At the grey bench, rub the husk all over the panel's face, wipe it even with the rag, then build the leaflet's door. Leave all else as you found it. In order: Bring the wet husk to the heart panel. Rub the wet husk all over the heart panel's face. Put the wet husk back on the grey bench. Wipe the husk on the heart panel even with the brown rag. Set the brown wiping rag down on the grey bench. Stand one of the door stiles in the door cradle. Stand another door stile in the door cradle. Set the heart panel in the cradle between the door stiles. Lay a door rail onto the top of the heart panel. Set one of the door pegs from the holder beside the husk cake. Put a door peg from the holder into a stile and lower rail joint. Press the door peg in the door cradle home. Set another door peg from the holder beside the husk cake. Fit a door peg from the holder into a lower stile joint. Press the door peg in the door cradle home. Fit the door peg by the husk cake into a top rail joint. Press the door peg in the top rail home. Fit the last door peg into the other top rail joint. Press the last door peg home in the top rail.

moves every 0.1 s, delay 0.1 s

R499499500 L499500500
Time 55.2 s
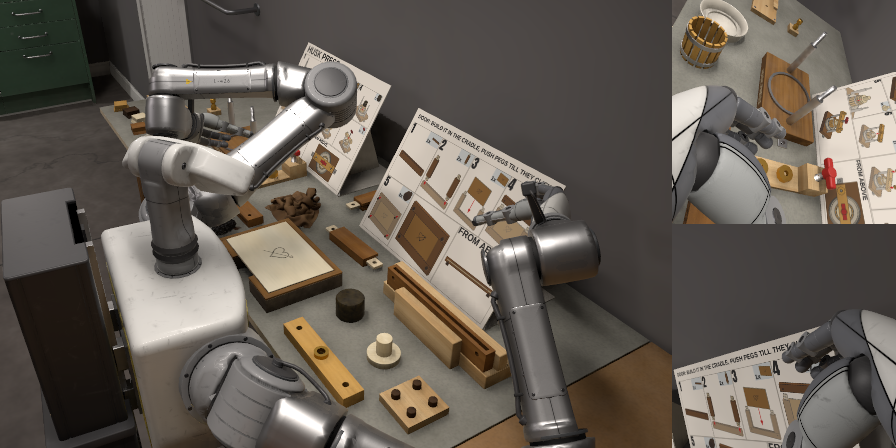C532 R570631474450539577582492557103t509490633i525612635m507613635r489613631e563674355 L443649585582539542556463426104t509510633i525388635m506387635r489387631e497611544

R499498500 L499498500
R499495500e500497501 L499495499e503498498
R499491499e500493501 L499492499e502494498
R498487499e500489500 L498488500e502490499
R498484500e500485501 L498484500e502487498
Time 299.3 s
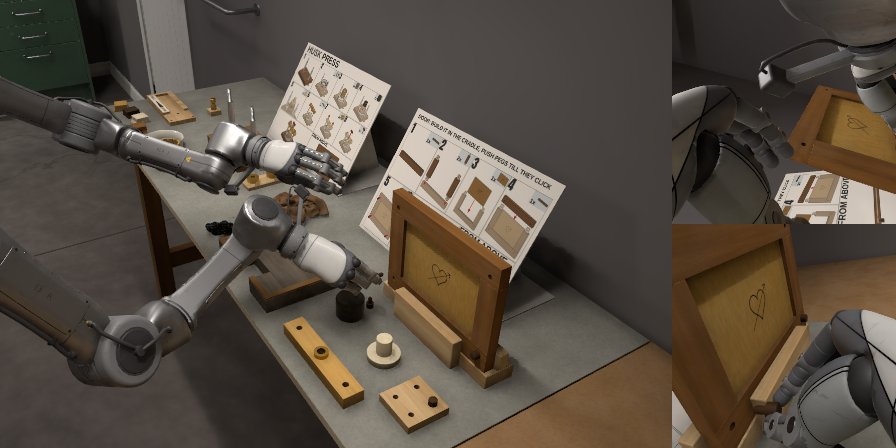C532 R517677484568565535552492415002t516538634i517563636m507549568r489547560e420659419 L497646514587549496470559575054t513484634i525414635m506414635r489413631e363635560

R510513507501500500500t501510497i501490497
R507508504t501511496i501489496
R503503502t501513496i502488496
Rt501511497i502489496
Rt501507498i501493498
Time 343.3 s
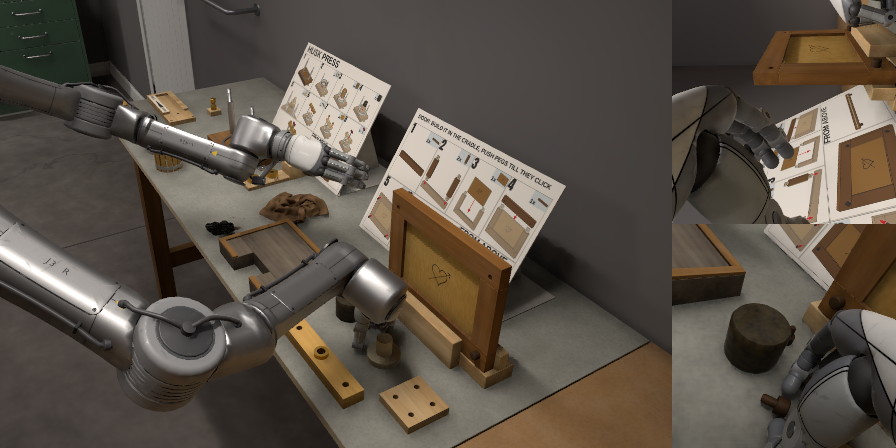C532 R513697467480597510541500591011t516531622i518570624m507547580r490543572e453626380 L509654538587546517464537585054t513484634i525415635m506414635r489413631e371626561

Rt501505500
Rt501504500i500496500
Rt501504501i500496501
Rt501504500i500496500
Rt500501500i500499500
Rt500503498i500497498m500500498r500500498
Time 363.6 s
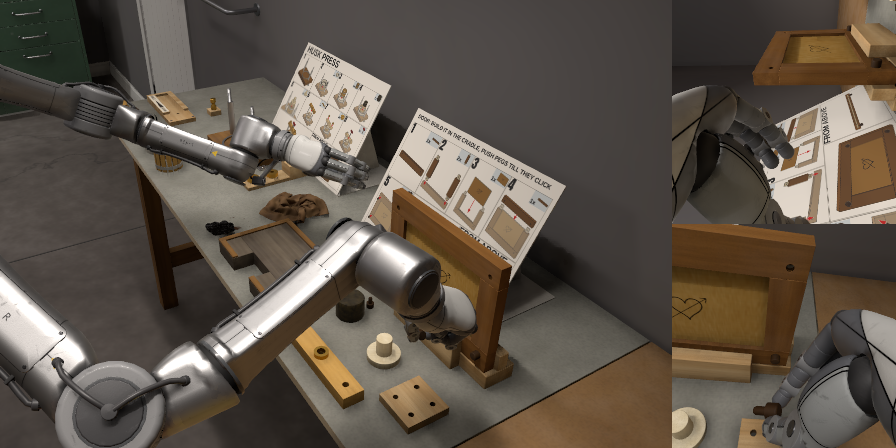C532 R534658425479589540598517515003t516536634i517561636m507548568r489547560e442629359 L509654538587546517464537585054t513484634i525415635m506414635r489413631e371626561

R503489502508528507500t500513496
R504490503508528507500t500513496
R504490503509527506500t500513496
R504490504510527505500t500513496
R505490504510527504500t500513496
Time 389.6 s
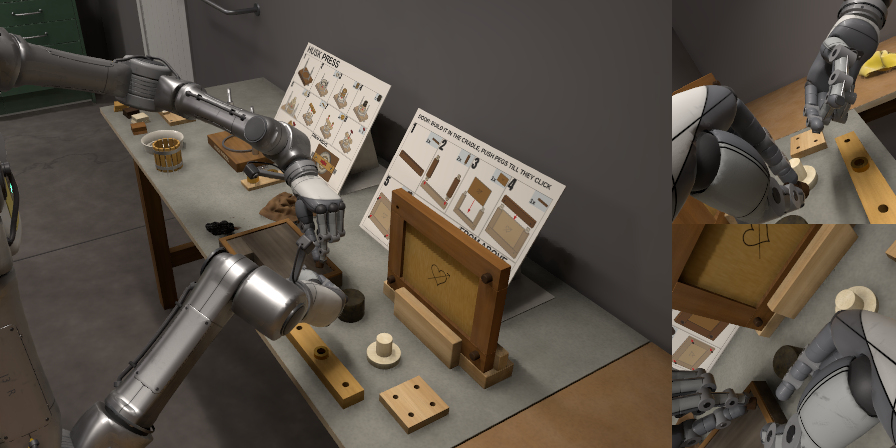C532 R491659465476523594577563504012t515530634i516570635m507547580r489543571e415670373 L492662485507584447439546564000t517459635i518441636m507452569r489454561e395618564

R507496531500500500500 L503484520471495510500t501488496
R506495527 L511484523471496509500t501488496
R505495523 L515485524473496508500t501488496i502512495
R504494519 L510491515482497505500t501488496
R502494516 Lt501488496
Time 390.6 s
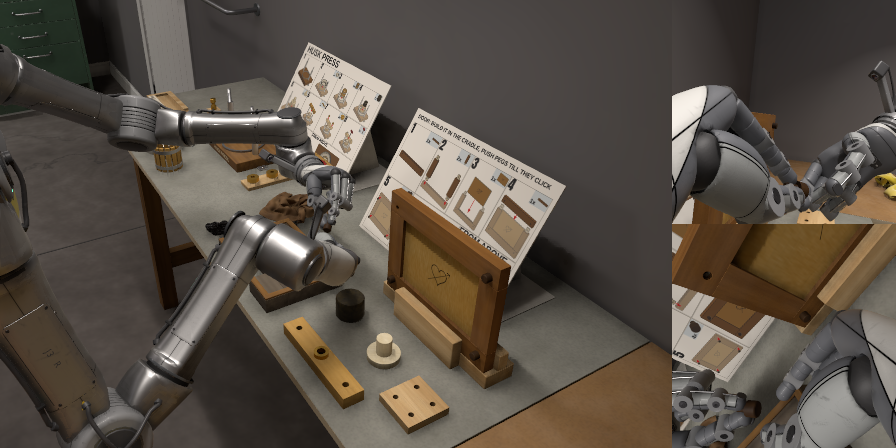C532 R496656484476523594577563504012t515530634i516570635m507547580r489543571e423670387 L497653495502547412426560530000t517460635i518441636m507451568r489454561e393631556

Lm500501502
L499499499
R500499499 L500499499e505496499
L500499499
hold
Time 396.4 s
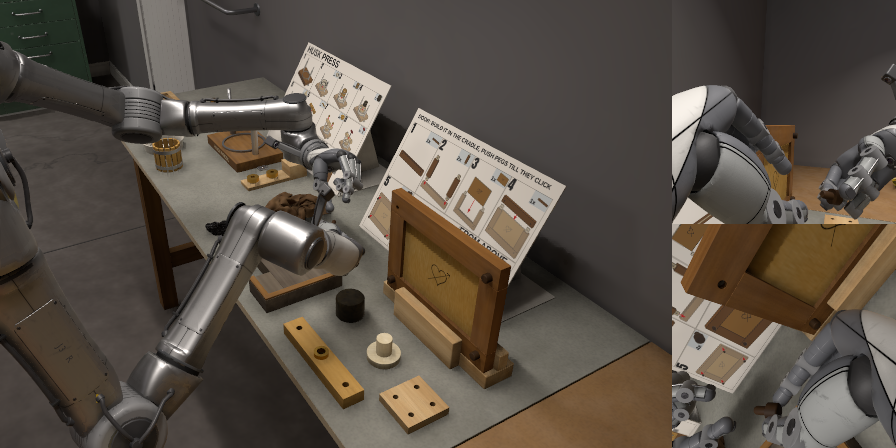C532 R501653487490528595577563489003t516536634i517563635m507548570r489545563e428669391 L504649510516550415431568527014t515471634i517428635m506453580r489457571e395628557

R514485497488526500500t501508498i501493498e520493520 L522498531509486479500
R514485497488526500500t501509498i501492498m500500499r500501499e526490522 L523498531509486479500
R514485497488526500500t501510497i501490497m500500498r500501498e526488528 L522498528508487480500
R515485497488526500500t501510497i502489496m500501498e530485531 L513499516505491487500
R515486499488526500500t501512496i502488495m500501498e533481531 L504499505
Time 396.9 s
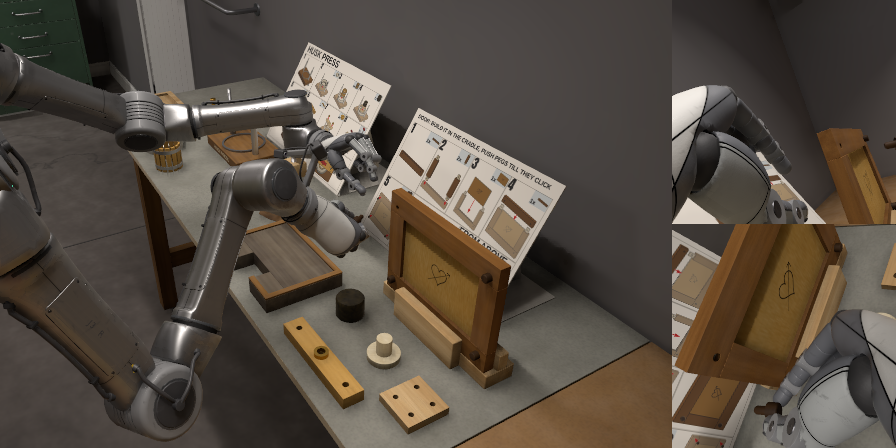C532 R510647485533548581560555442002t516537634i517563635m507548569r489546561e440663403 L516648526550550429452584525014t515471634i517428635m506453580r489457571e397630553

R516488501490523500500t501512496i502488496r500500499e528481532
R517489502492518500500t501512496
R516493505495510500500t501512496
R514497507t501511497
R508499504t500507498i501492497
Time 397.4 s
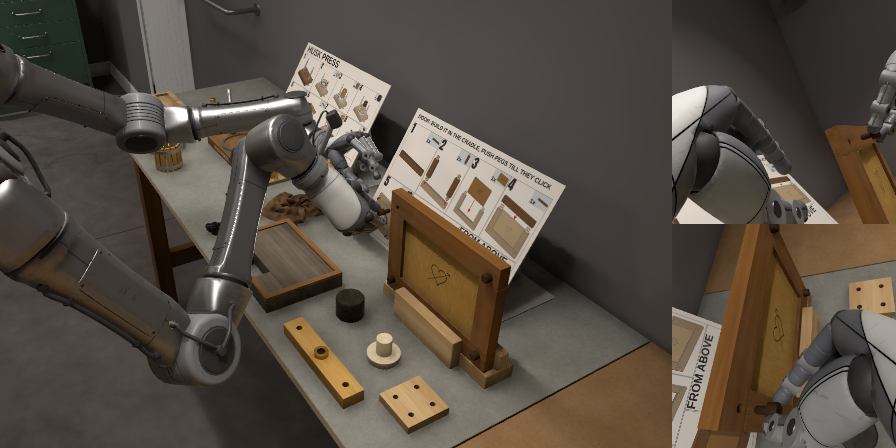C532 R520644487552557563542547423002t516537634i517563635m507549568r489546560e450656415 L517648526551549430452584524014t515471634i517428635m506453580r489457571e397630553

Rt500504499i500495499m500499501
Rm500499502r500500501
Rr500500502
Ri501494498m500500502r500499502
hold
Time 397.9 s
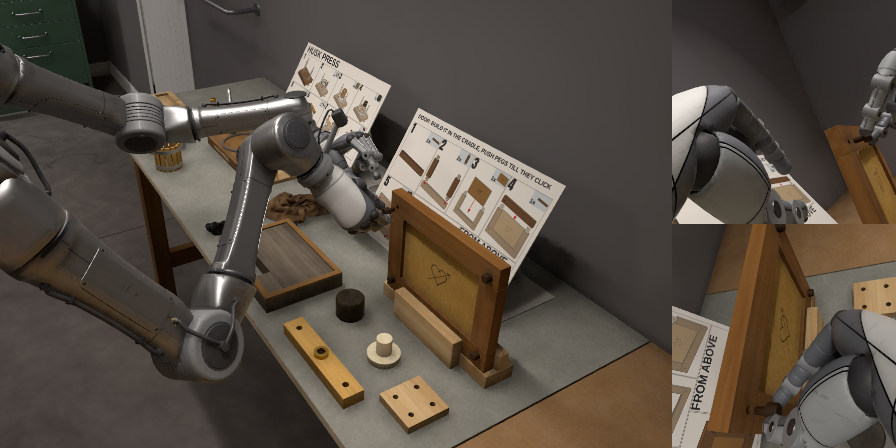C532 R521643487552557563543547423003t516536634i517563636m507548570r489546562e450656415 L516648526551549430452584524014t515471634i517428635m506453580r489457571e397630553

R500499500
R501499501
R502499501
R502499501
R502499501
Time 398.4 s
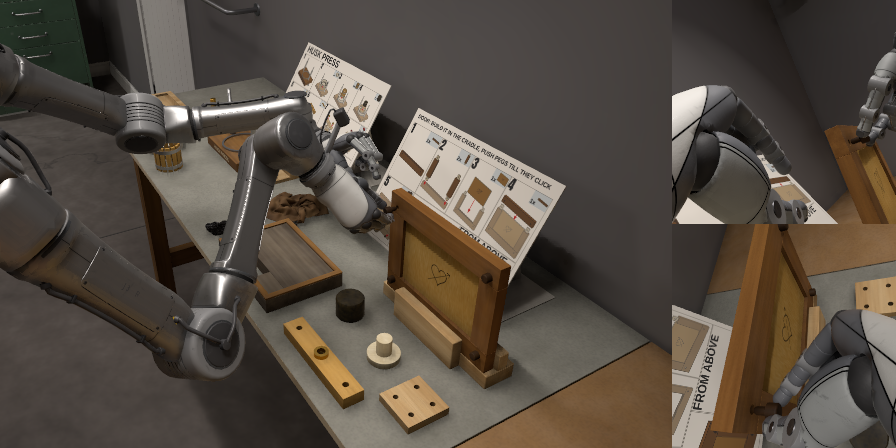C532 R522643488552557563542547423003t516536634i517563636m507548571r489545563e451655416 L516648526551549430452584524014t515471634i517428635m506453580r489457571e397630553

R502498501
hold
R500499500
hold
hold
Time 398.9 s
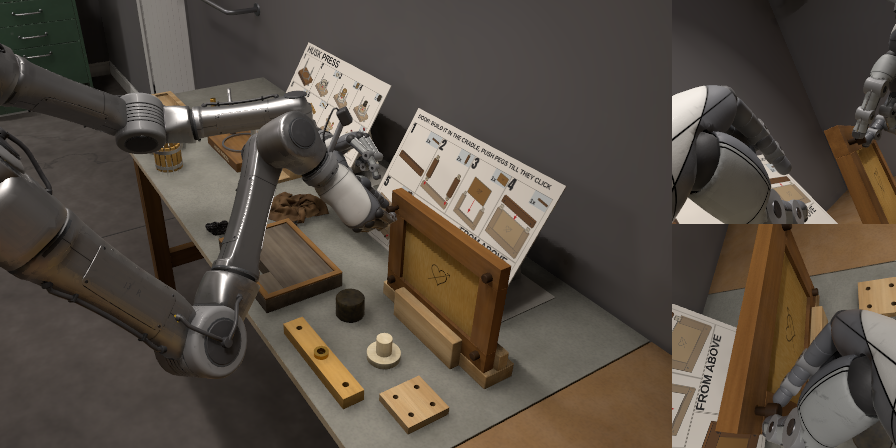C532 R523643488552557563542547423003t516536634i517563635m507548571r489545563e451655416 L516648526551549430452584524014t515471634i517428635m506453580r489457571e397630553

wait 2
Rt501507498i501494498
R500498499t500507498m500500499
Rt501508498i501493498r500501499
R500498499t500507498
Rt500507498
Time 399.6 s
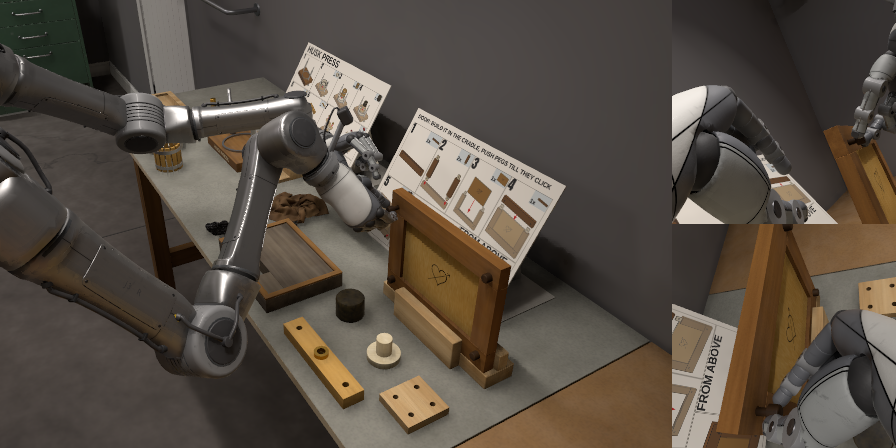C532 R523643488552557563543547423002t516537634i517563635m507548570r489546562e451655416 L516648526551549430452584524014t515471634i517428635m506453580r489457571e397630553

hold
Rt500504499i501496499m500500499r500500499
Rt500504499i501495499
Rt499496502i499503502m499499511r500497510
Rt499499502i499501502
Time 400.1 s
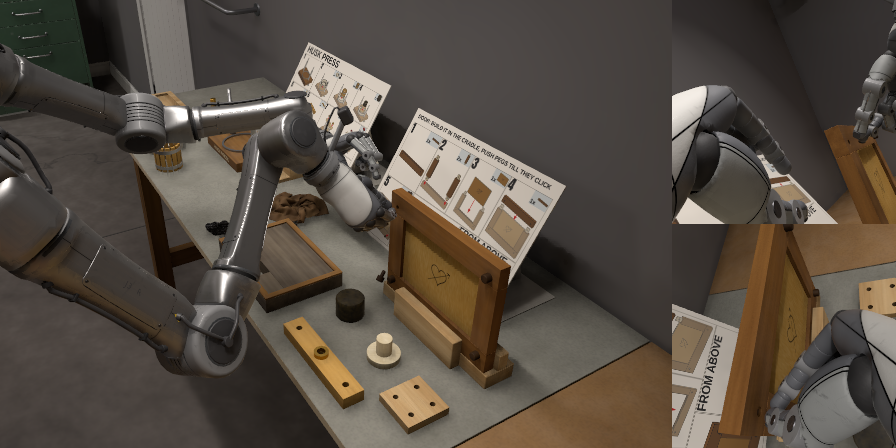C532 R523643488552557563543547423000t517543633i518556634m507548569r489546561e451655416 L516648526551549430452584524014t515471634i517428635m506453580r489457571e397630553

Rt500501501i500499501
Rt501504501i501496500
Rt501505500
Rt500502499i500497499
Rt501508497i501491497m500500498r500501498
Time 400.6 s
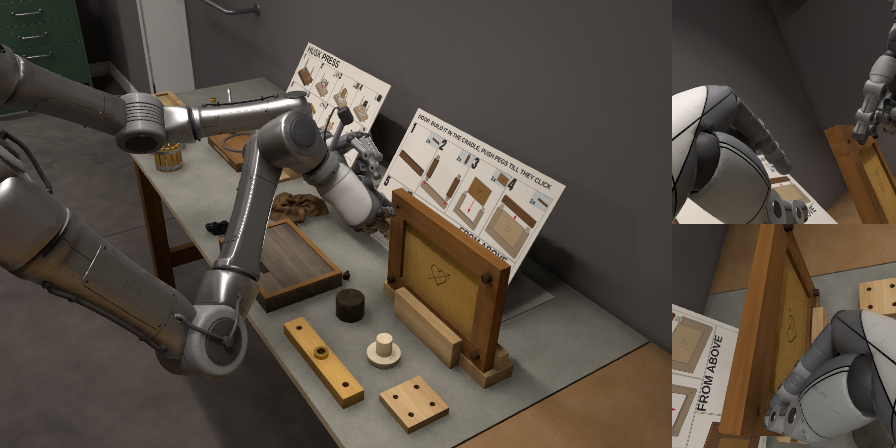C532 R523643488552557563543547423000t517543635i518557636m506547580r489543571e451655416 L516648526551549430452584524014t515471634i517428635m506453580r489457571e397630553

Rt501505498i501494498m500500496r500500497
Rr500500497
Rm500500497r500500497 Lt499505501i499494502
Rm500500497 Lt497517502i499480502
Rr500501498 Lt495530500i500471500
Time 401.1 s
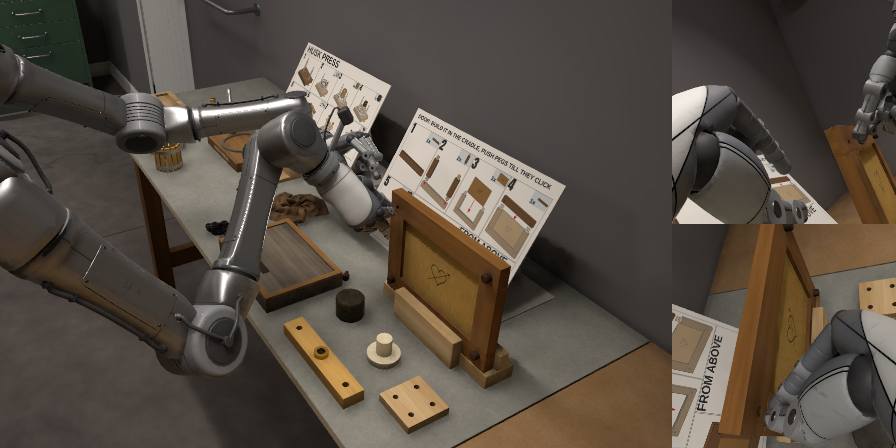C532 R523643488552557563543547423000t517543634i518555636m506547576r489544567e451655416 L516648526551549430452584524020t514474635i516423637m506453580r489457571e397630553

Rt501504499 Lt495532498i500469497
Ri501496499 Lt497522497
hold
hold
Lt500501500
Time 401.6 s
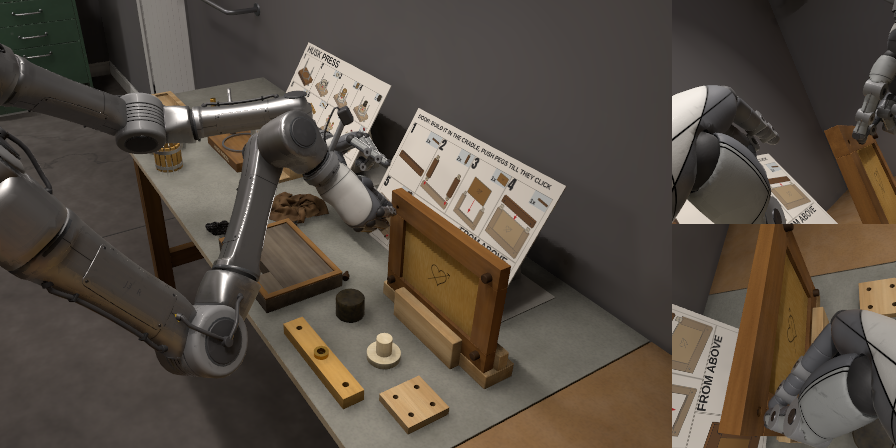C532 R523643488552557563543547423000t517543634i519555636m506547574r489544566e451655416 L516648526551549430452584524073t509510633i516389634m506453580r489457571e397630553

R497499498 L498501497502501501500t500497501i500502501
R490499494t500499499i499502500m500500501r500500501 L494512492511503507500t501493501i500506501
R482501488500499500500t499491499i498513501m500500504r500499504 L491522487519506512500t501490501i500509501
R478509481500495499500t498487499i497520501m500500506r500499505 L489526485523507514500t501490500i500509500
R477517475500491498500t498489500i498514499e483517462 L489527483524507515500t501492500i500509500
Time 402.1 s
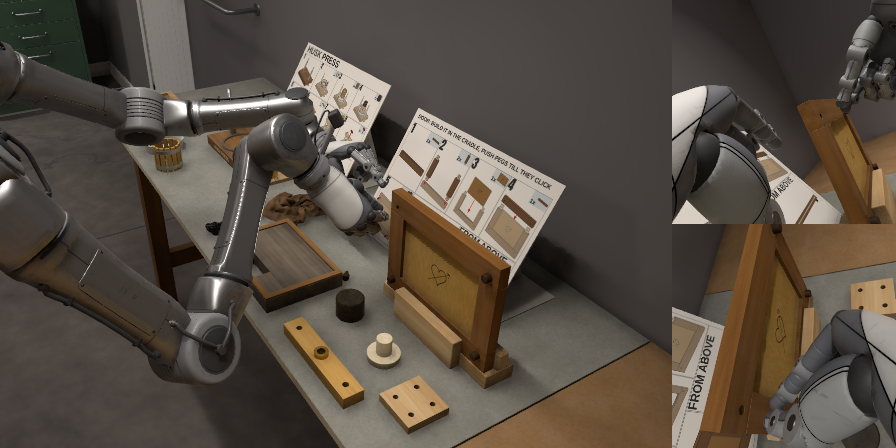C532 R517645484551557565545547424005t516535634i517566637m507547578r489544569e447659412 L513658522537571440443568546057t510499634i516399636m506453580r489457571e397626558

R478523471500489498500r500500502e480517451 L490528482524507516500t501492498i500510497e515473506
R478525469501487498500e476515446 L490529482524508516500t502491495i500510494e520472500
R477526469501486498500e473512444 L490529483524508515500t502491492i500510491e524474493
R477527469500486498500e472507443 L490529483524507515500t502491490i500509491e526477487
R477526470500487498500e471502442 L490529482524507515500t502491492i501509494e529480479
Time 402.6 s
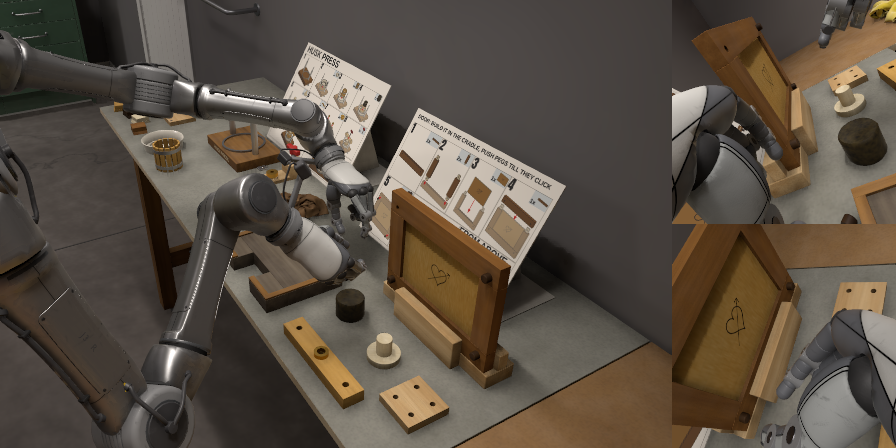C532 R504658468536555575563545437014t515529634i516572635m507547580r489544571e433666382 L507676514506597475438523575034t514484626i516416626m506453580r489457571e406613558

R479523473501488498500t500501500e474498447 L490527484522507513500t502490496i501509498
R487514483501492499500 L494515491513504508500i501506500
R495504494 Lt501495500i501505500
L498499502501500500500i501504500
Lt500496500i500503500
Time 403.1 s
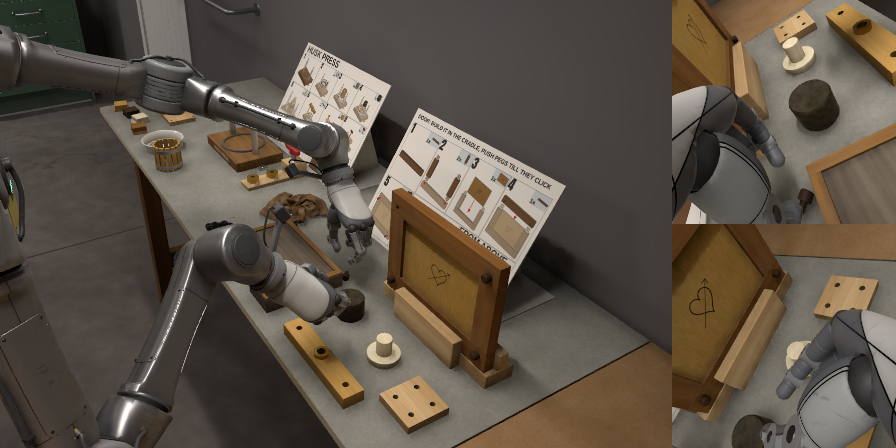C532 R499665461528554580571544445013t515530634i516572635m507547580r489544571e426665367 L504684511492600495441499581018t516474622i518426624m506453580r489457571e413608551

Lt499503500i500504499
Lt500499499i501506498m500500498r500500499
L499499499t501497500i500501500m500500501r500500501
L498499499t500496500i500501500m500500501r500499500
Lt500494499i500503499m500500498r500499498
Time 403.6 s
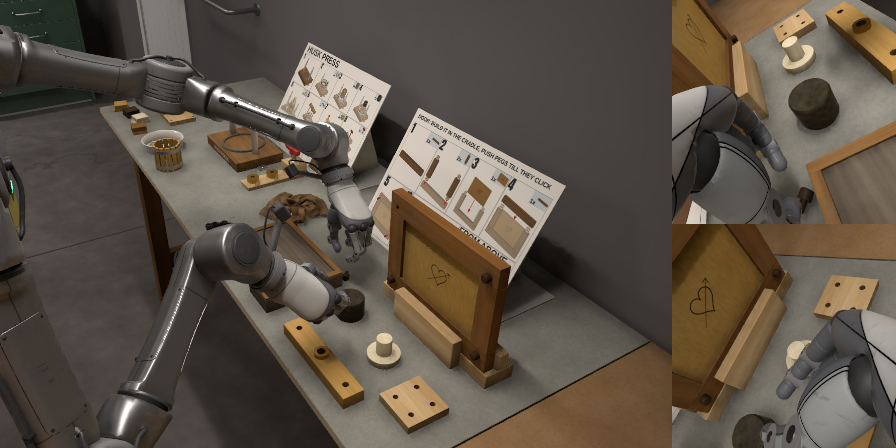C532 R499665461528554580571544445013t515530634i516572635m507547580r489544571e426665367 L504684510493600495442499581014t516471622i518430623m506453580r489457571e413608551

Lt500499500i499498500m500500501r501500500
Lm500500501r500501501
hold
hold
L499504499
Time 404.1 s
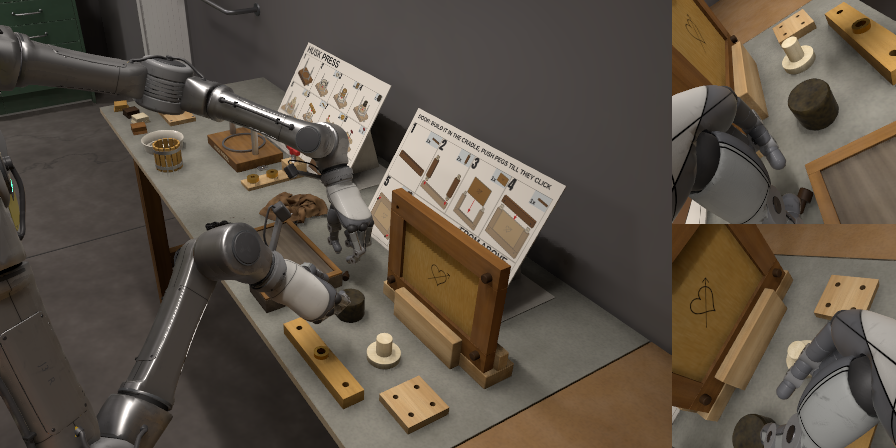C532 R499665461528554580571544445013t515530634i516572635m507547580r489544571e426665367 L504684511493600495442500581013t516470622i518428623m506453580r489457571e413608552

L500512497
L500516496
L500516496
L500513498
L500509499
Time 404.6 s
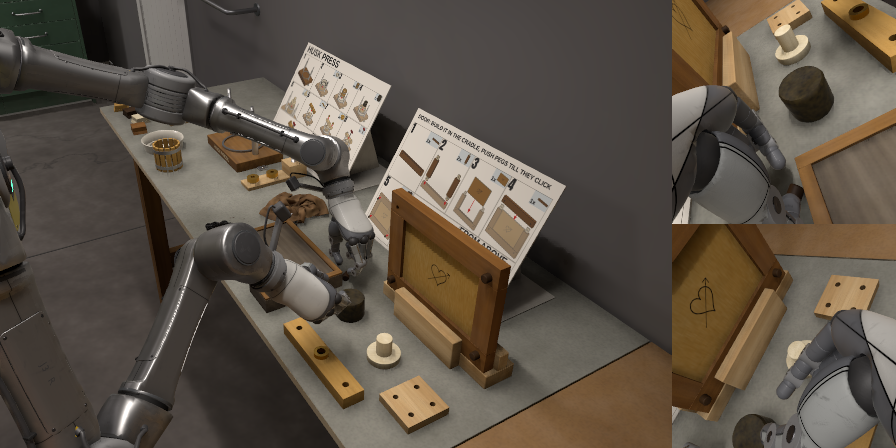C532 R499665461528554580571544445013t515530634i516572635m507547580r489544571e426666367 L505692509492600495442500581013t516470622i518428623m506453580r489457571e414613546

L499507500
L498506500
L498506500
L498506500
L499505500
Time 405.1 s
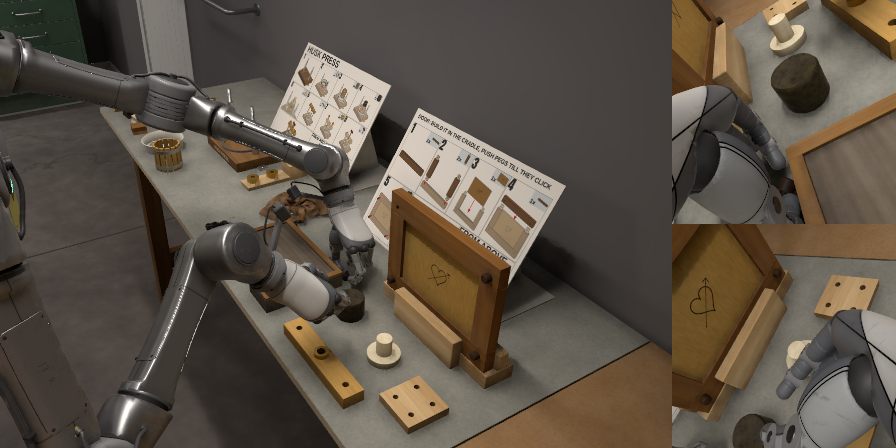C532 R499665461528554580571544445013t515530634i516572635m507547580r489544571e426665367 L505695509492600495442500581013t516470622i518428623m506453580r489457571e415615544

L501502500
L501499499
L501498499
L501499499
L501499499
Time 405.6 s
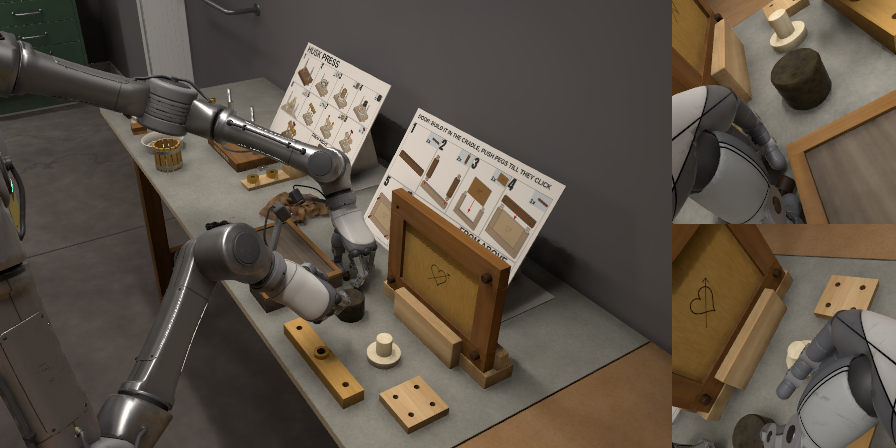C532 R499665461528554580571544445013t515530634i516572635m507547580r489544571e426665367 L506697509493600495442500581013t516470622i518428623m506453580r489457571e416616541

L501498499
L501498498
L500499498
hold
hold
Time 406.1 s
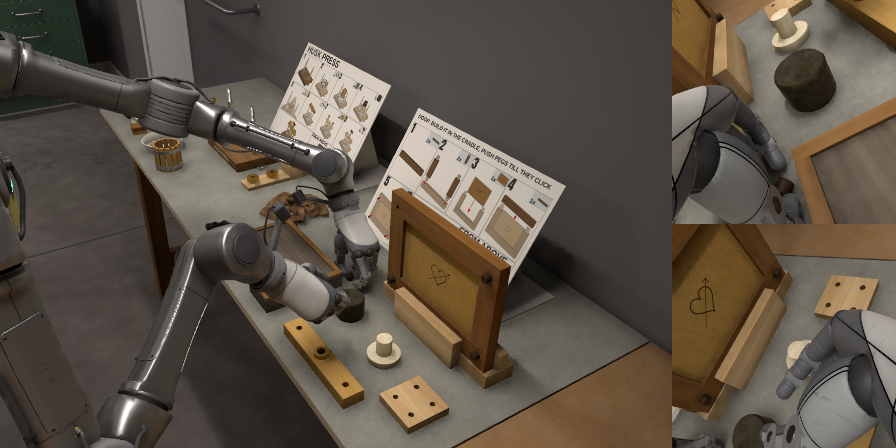C532 R499665461528554580571544445013t515530634i516572635m507547580r489544571e426665367 L508697508492600495442499581013t516470622i518428623m506453580r489457571e417615539

hold
hold
L498499502
Li500501500
hold
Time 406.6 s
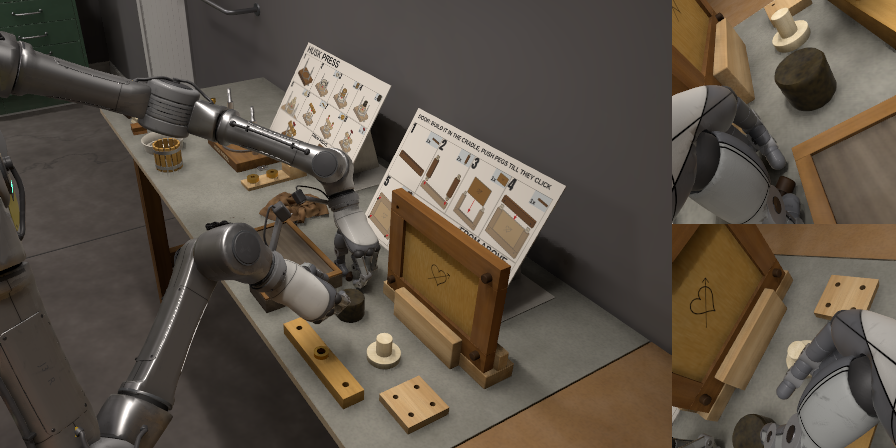C532 R499665461528554580571544445013t515530634i516572635m507547580r489544571e426665367 L508697508493600495442500581013t516470622i518428623m506453580r489457571e417615539

hold
L500499501500494499500
L502498502501487499500
L503498503501484499500e494497513
L503498503501484499500
L503499502501483498500
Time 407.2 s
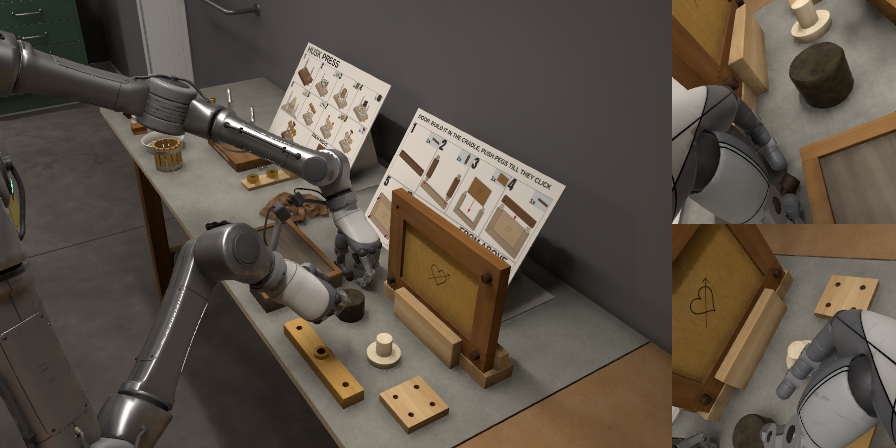C532 R499665461528554580571544445013t515530634i516572635m507547580r489544571e426666367 L509697510494600495428499569013t516470622i518428623m506453580r489457571e415614545

L503499502501482498500
L502499501501482499500
L503499502502482499500
L503500501502482498500
L503499501502482498500
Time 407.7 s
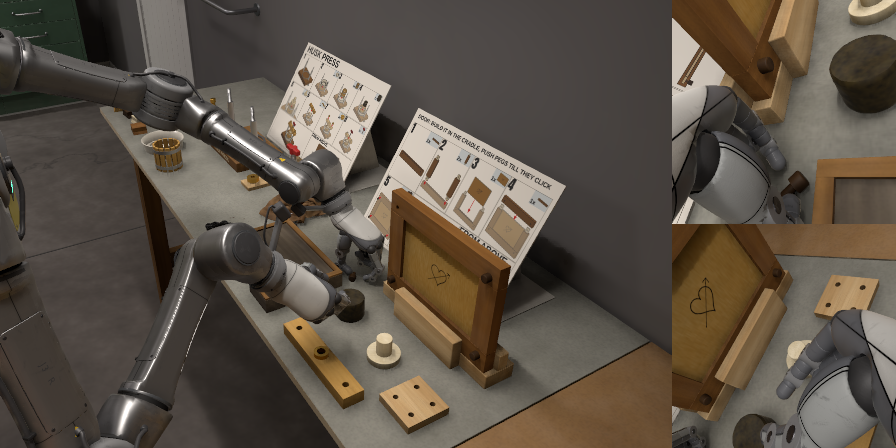C532 R499665461528554580571544445013t515530634i516572635m507547580r489544571e426666367 L512696511497600497409499541013t516470622i518428623m506453580r489457571e411616548

L503499501503483498500
L502500501503484498500e498512492
L501500501502490499500
hold
hold
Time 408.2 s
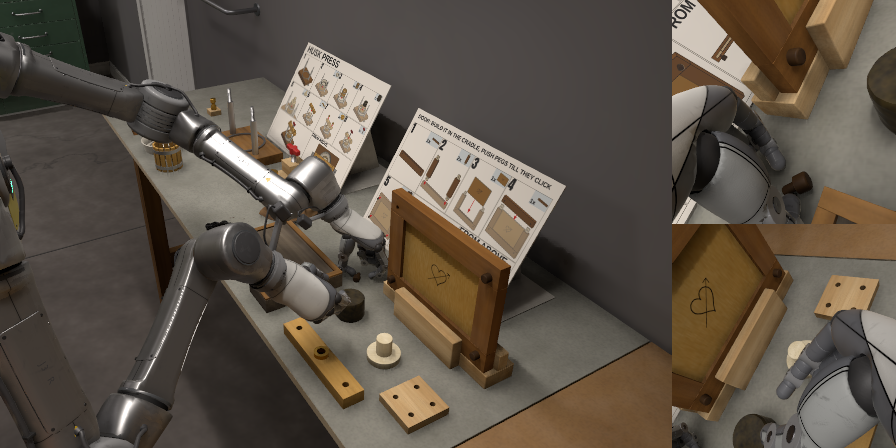C532 R499665461528554580571544445013t515530634i516572635m507547580r489544571e426665367 L514697511499600500402499518013t516470622i518429623m506453580r489457571e410621547

Li500499500
hold
L497499500500503499500
L495499500500507498500i500500501
L494499501499509498500
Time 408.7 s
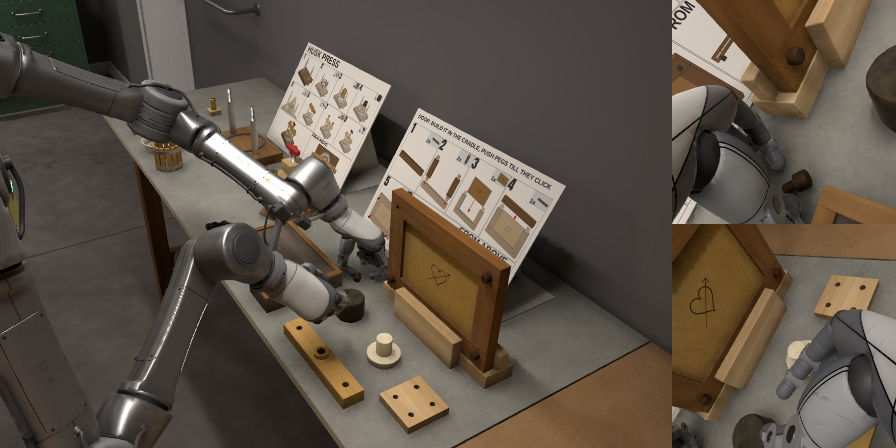C532 R499665461528554580571544445013t515530634i516572635m507547580r489544571e426665367 L513697511501600500403501522013t516470622i518428623m506453580r489457571e409620548

L494499501499509499500
hold
L497500500500502500500
hold
L498501500i499501500
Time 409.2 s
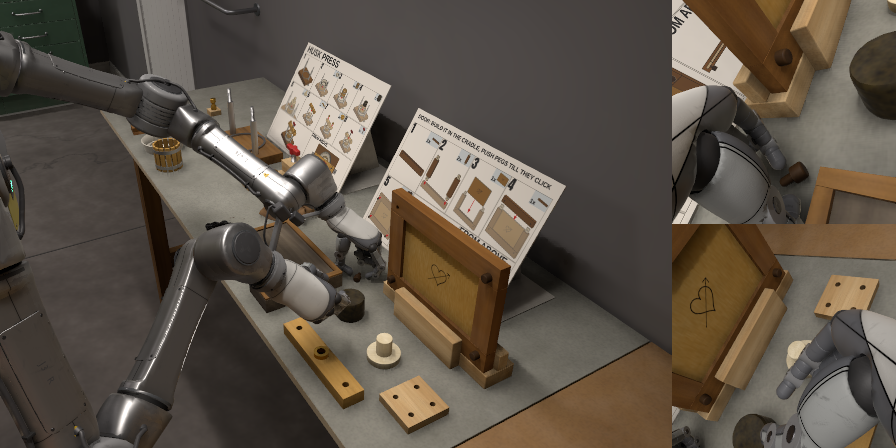C532 R499665461528554580571544445013t515530634i516572635m507547580r489544571e426665367 L512697512502600499405502531013t516470622i518428624m506453580r489457571e408619550

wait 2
Lt500499500i500502500
Lt501496500i501505500
hold
L498500500t501496500i501505500
Lt501496500i500505500
Lt501496500i500505500
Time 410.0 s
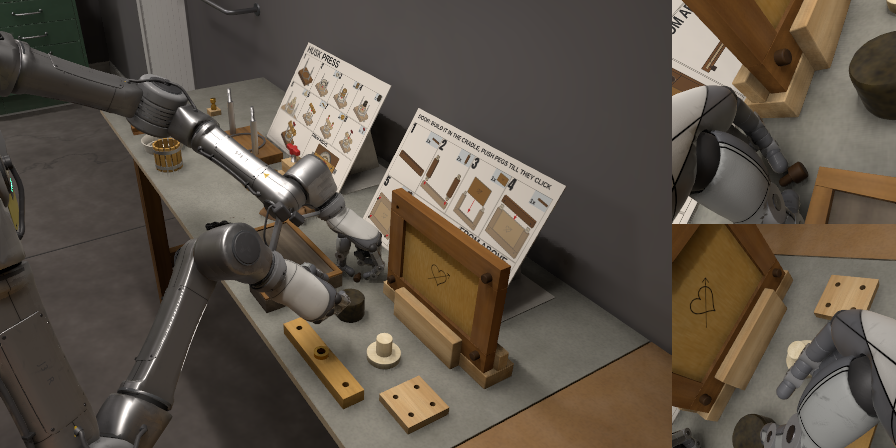C532 R499665461528554580571544445013t515530634i516572635m507547580r489544571e426665367 L512697512502600499405502531006t517466622i519433623m506453580r489457571e408619550

Lt501496500i500505500
Lt501496500i501504500
Lt501496500i501504500
Lt500496500i500504500
Lt499500500i499500500
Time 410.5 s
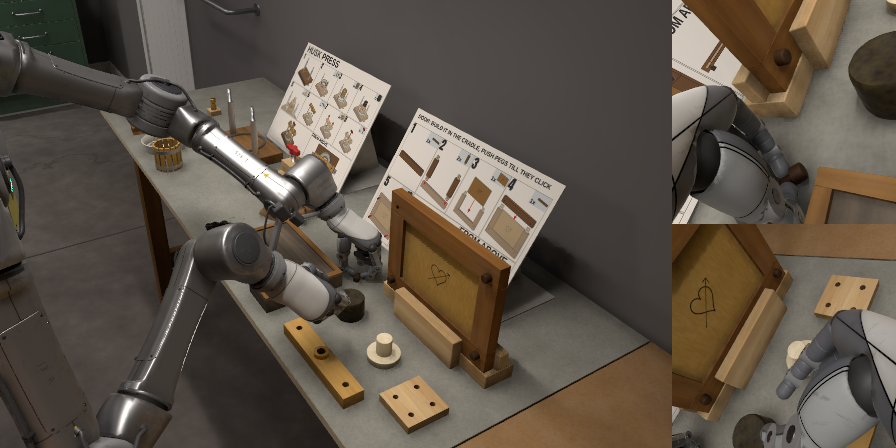C532 R499665461528554580571544445013t515530634i516572635m507547580r489544571e426665367 L512697512502600499405502531000t518460622i519439624m507453580r489457571e408619550

Lt500498499i500503499m500500499r500499499
Lt500496498i501504498m500500496r500500497
Lt500495498r500500497
Lt500496499m500500497r500500497
Lt500496499m500500497r500500497
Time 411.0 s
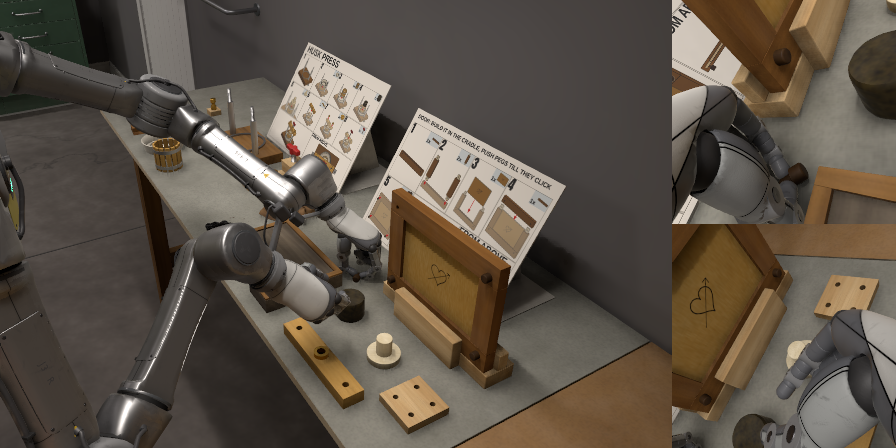C532 R499665461528554580571544445013t515530634i516572635m507547580r489544571e426665367 L512697512502600499405502531000t518459622i519440623m507453576r489457569e408619550

Lt500496499m500500497r500500497
Lt500496499m500500497r500499497
Lt500496499m500500497r500499497
hold
L499497500t500496499m500499498r500499498
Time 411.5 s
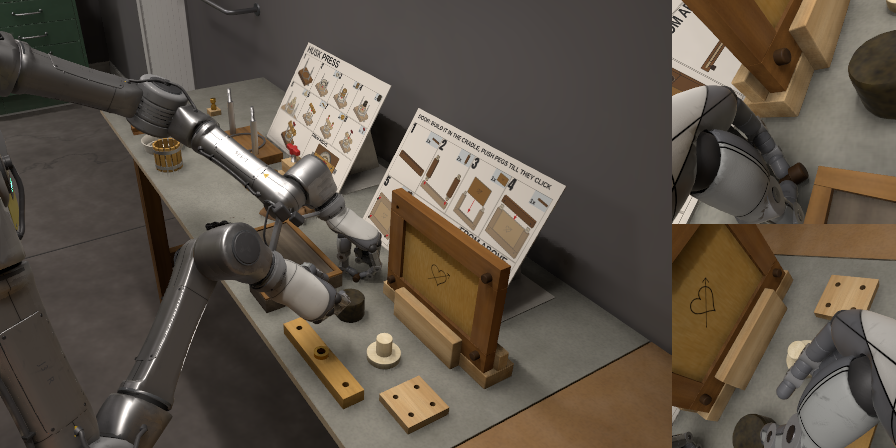C532 R499665461528554580571544445013t515530634i516572635m507547580r489544571e426665367 L512697512502600499405502531000t518459622i519439623m507453571r489456563e408619550

L499493500
L499490500
L498490500
L498490500
L499490500
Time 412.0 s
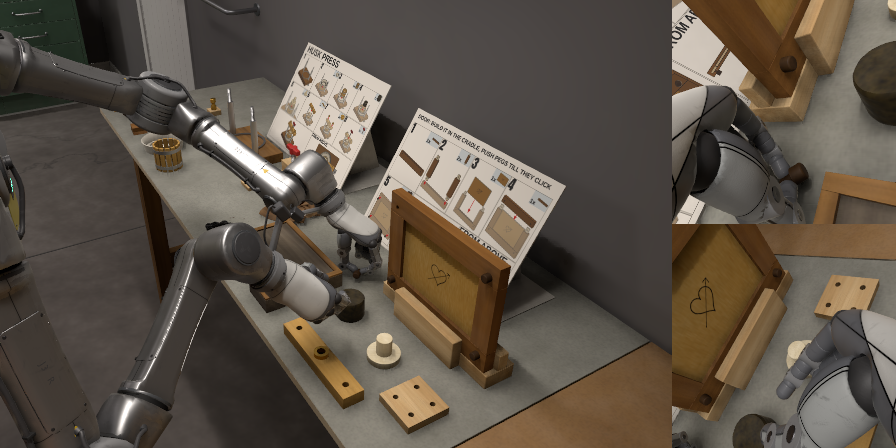C532 R499665461528554580571544445013t515530634i516572635m507547580r489544571e426665367 L512693512502600500405502531000t518459622i519439623m507452570r489455562e408617552

L499493500
hold
hold
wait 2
R496495505t500501500i500499500 L498488500
R493492509t501506499i501495499m500500499r500500499 L497477498499501500500
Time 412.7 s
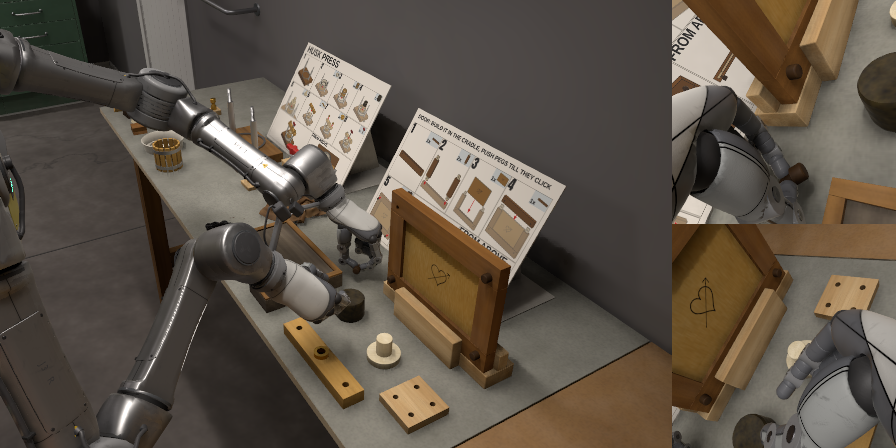C532 R499665461528554580571544445013t515530634i516572635m507547580r489544571e426665368 L512691512502600499405502531000t518459622i519439623m507452570r489455562e408616553

R492490511t500501500i500499500m500499500r500499500 L489475491497505498500
R493489511t500499500i500502500m500500501r500500501 L479479483493509496500
R493490511i499503501m500500501r500500501 L472480476489512493500
R493490511 L469480471487514490500
R494492509 L470479470486514486500
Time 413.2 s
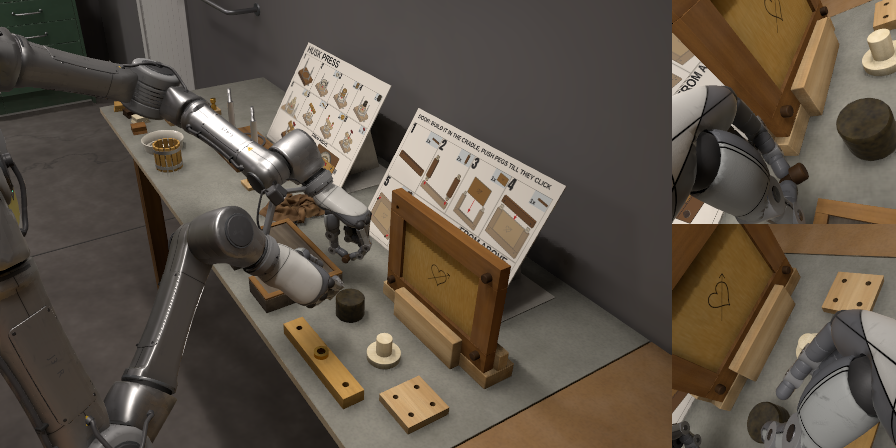C532 R495660467528554580571544445012t515531634i516572636m507547581r489543572e428667375 L504679503510599488411514543000t518459622i519439623m507452570r489455562e399615563

R496493509e509500511 L474479470485513482500
R499494509 L482479473485510480500
R500495508 L490479477485507478500
R501496507 L498478481487503476500
R503497507 L505478485489499474500
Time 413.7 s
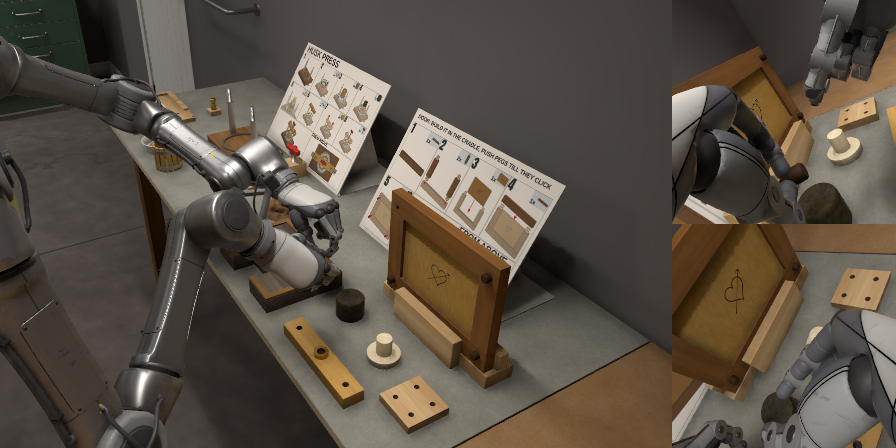C532 R494657471528554580571544445012t515531634i516572636m507547581r489543572e431667380 L496667488539584461432554549000t518459622i519439623m507452570r489455562e384631564

R504498507 L514479490491495474500
R504498506 L520481495493492476500
R505498506 L515489498496493485500
R505499506
R502499504 L500499500499499498500
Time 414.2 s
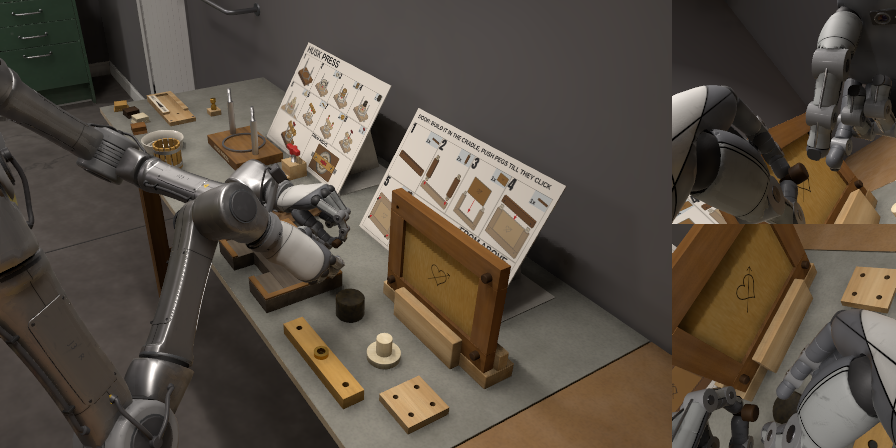C532 R497656475528554580571544445012t515531634i516572636m507547581r489543572e433666384 L504657485568560458453580537000t518459622i519439623m507452570r489455562e378648549

Lt500496498
hold
hold
hold
hold
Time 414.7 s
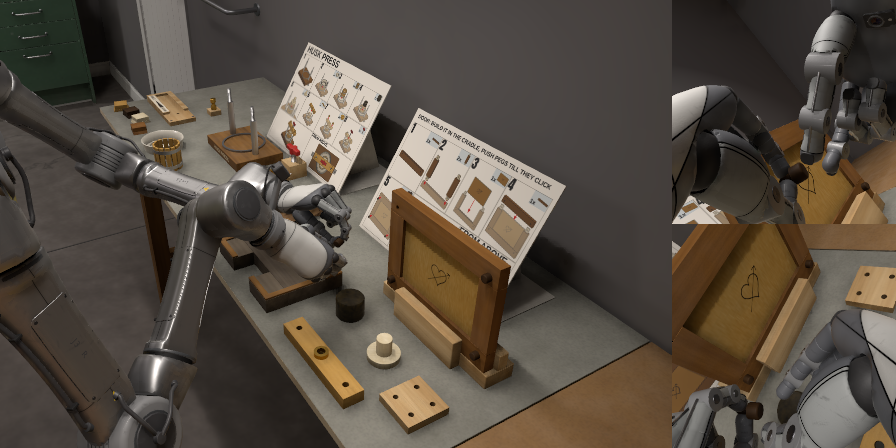C532 R498656476528554580571544445012t515531634i516572636m507547581r489543572e433666385 L504657485569558457454581537000t518459622i519439623m507452570r489455562e378649548

hold
L500500499
hold
hold
hold
R501499502
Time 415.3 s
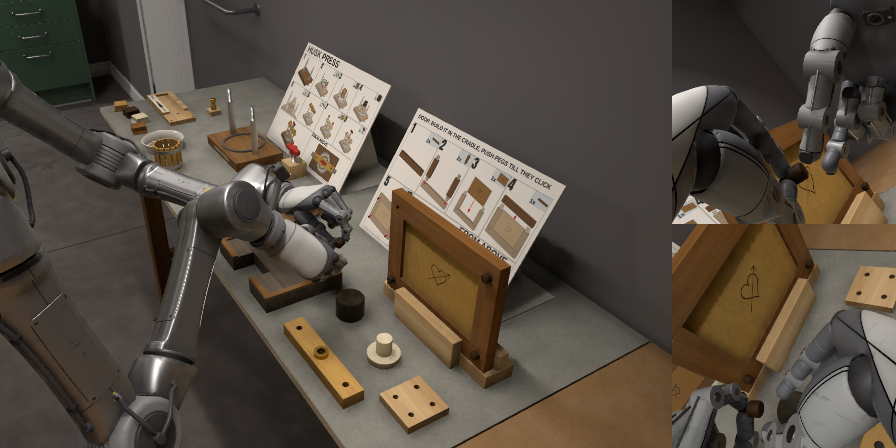C532 R498656476528554580571544445012t515531634i516572636m507547581r489543572e433666384 L505657484569558457454581537000t518459622i519439623m507452570r489455562e378649548

R503500505501499499500
R504500506
R503499505501499499500e506497501
R503499505
R503499504501499499500
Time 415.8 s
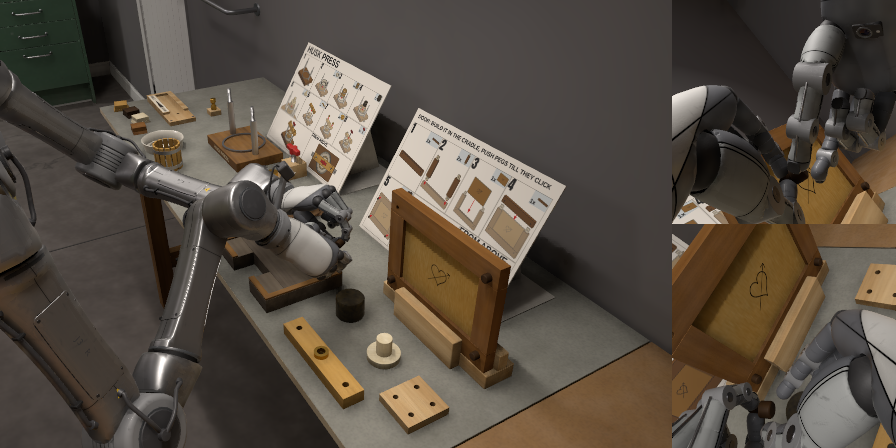C532 R500656479527552581572544447012t515531634i516572636m507547581r489543572e435666385 L505657485569558457454581537000t518459622i519439623m507452570r489455562e378649548

R502499502
R500499501
Lt499496499i500504499
hold
Rt500501501i500497500
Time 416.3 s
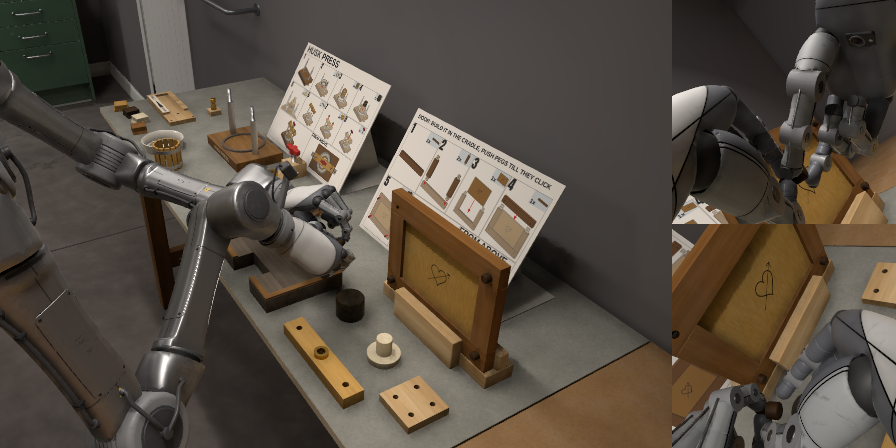C532 R501656480527552581573544448012t515531634i516572636m507547581r489543572e436666386 L505657484569558457454581537000t518459622i519439624m507452570r489455562e378649548

R498499500500500499500t500504501i500494500 Lt499496499i501505498
Ri501494500 Lt499496499
Rt501506500i501493500 Lt499496499
R499500500500499500500t501506500i501494500 Lt500495499
Rt501506500i500494500 Lt500495498
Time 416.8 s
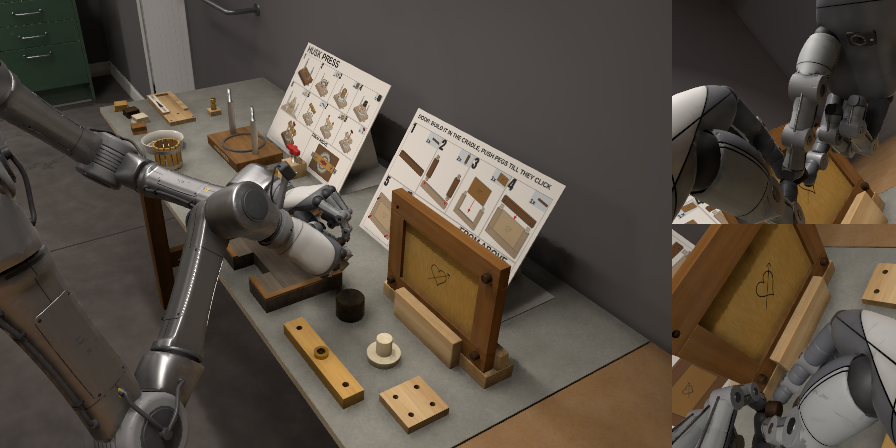C532 R501656480527551581574543448003t516536635i517565637m507547581r489543572e435666385 L505657485569558457454581537000t518459622i519440624m507452570r489455562e378649548

Rt501503499i501495498r500500499 Lt500495498
Rt501507497i501490496m500500498r500500498 Lt500496498
Rt502512495i502485494m500500496r500500497 Lt499496499
Rt501514495i502485495r500500497 Lt499496499
Rt501514496m500500497r500500497 Lt499496499
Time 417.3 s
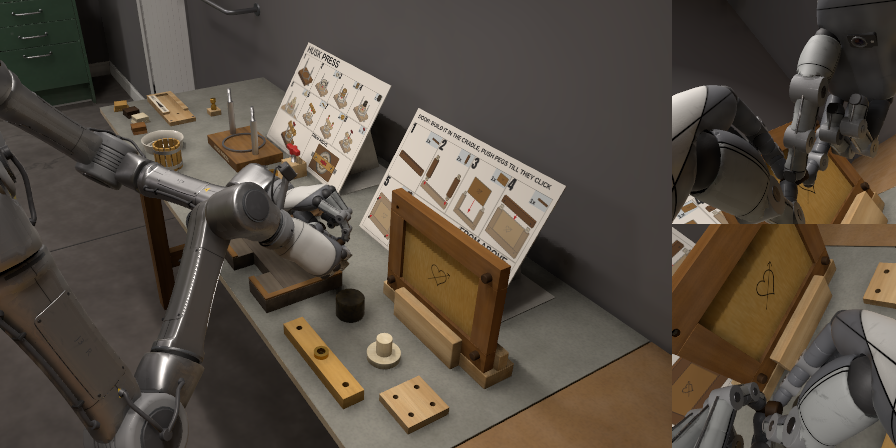C532 R501657480527551581574543448001t516537634i517563636m507547577r489543569e435666385 L504657485569558457454581537000t518459622i519440624m507452570r489455562e378649548

Rt501513496m500500497r500500497 Lt499496498
Rt501513496m500500497r500500497 Lt499496498
Rt501513496m500500497r500500497 Lt499497499i500504498
Rt501513496m500500497r500501497 Lt500499500i500501499
Rt501513496m500500497r500501497 Lt500500501i500499500
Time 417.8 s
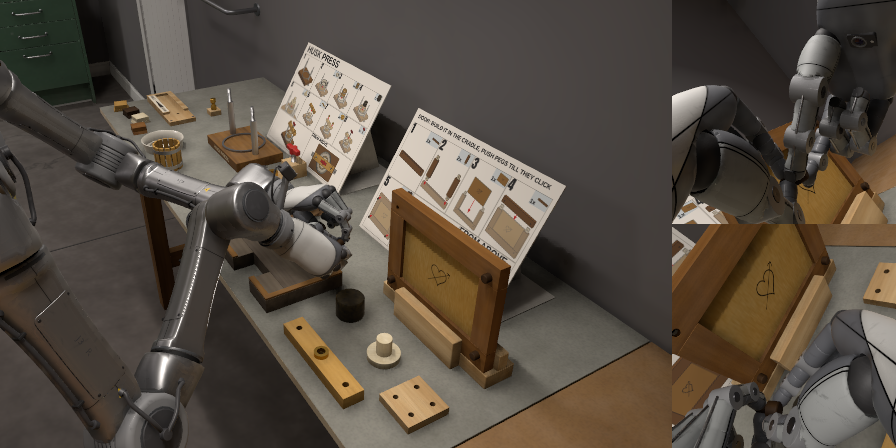C532 R501657480527551581574543448001t516537634i517563636m507547573r489544564e435666385 L505657485569558457454581537000t518459622i519439624m507452570r489455562e378649548

Rt501513496m500500497r500501497 Lt500501500
Rt501513496m500500497r500501498 Lt500501500i500499500
Rt501513496m500500497r500501499 Lt500501500i500499500
Rt501513496m500501498r500502499 Lt500503500i500497500
Rt501513496 Lt499507500i499494500m500500502r500501503
Rt501513496m500501499 Li499494500m500501506r500501505
